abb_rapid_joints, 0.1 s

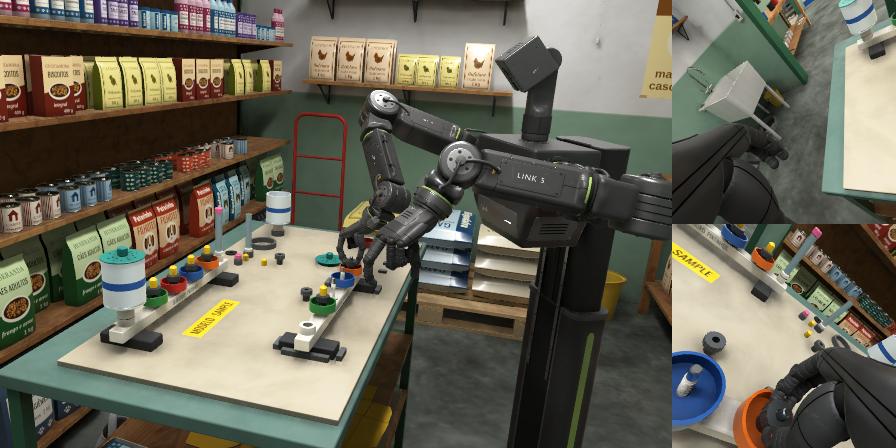R joints 114 17 -130 119 72 -80 146, 458 -101 103, -1 1 -100, 72 -70 -1, 19, tips 12 22 104, 20 53 105, 5 55 105, -9 34 48, -18 34 44. L joints 126 76 -115 104 76 -68 41, 529 410 264, 0 0 -100, -98 -21 0, 69, tips 13 2 105, 20 -80 105, 5 -80 105, -8 -33 55, -18 -33 50. Torso joints 753. Base. Camera 834 1245 598, -23 -93 -28, -97 23 5
T_ROB_R: MoveAbsJ [113.9,17.1,-129.5,118.7,72.2,-80.3,145.9], vmax, fine, tool0;
T_ROB_R: g_MoveTo 19.0;
T_ROB_R: Set_thumb [11.9,22.0,104.1];
T_ROB_R: Set_index [20.2,52.6,105.0];
T_ROB_R: Set_middle [5.1,54.6,105.3];
T_ROB_R: Set_ring [-8.5,34.2,48.4];
T_ROB_R: Set_little [-17.9,34.4,43.6];
T_ROB_L: MoveAbsJ [125.9,76.5,-115.4,103.9,76.4,-68.2,41.3], vmax, fine, tool0;
T_ROB_L: g_MoveTo 69.2;
T_ROB_L: Set_thumb [13.1,1.8,104.5];
T_ROB_L: Set_index [20.1,-80.1,105.2];
T_ROB_L: Set_middle [5.1,-79.8,105.3];
T_ROB_L: Set_ring [-8.0,-33.4,55.5];
T_ROB_L: Set_little [-17.7,-32.6,49.9];
Set_torso [752.8];
Set_base [0.0,0.0,0.0];

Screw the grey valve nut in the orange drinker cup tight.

T_ROB_R: MoveAbsJ [115.6,11.0,-131.5,112.2,85.6,-82.1,156.3], vmax, fine, tool0;
T_ROB_R: g_MoveTo 4.2;
T_ROB_R: Set_thumb [14.8,41.5,97.7];
T_ROB_R: Set_index [18.3,41.6,101.6];
T_ROB_R: Set_middle [4.6,40.9,99.4];
T_ROB_R: Set_ring [-8.8,34.4,48.3];
T_ROB_R: Set_little [-17.6,34.5,43.3];
T_ROB_L: MoveAbsJ [125.9,76.5,-115.4,104.0,76.3,-68.2,41.4], vmax, fine, tool0;
T_ROB_L: g_MoveTo 69.0;
T_ROB_L: Set_thumb [13.1,1.1,104.5];
T_ROB_L: Set_index [20.0,-79.6,105.1];
T_ROB_L: Set_ring [-8.1,-34.1,54.8];
T_ROB_L: Set_little [-17.5,-32.6,50.0];
Set_base [0.0,0.3,0.0];
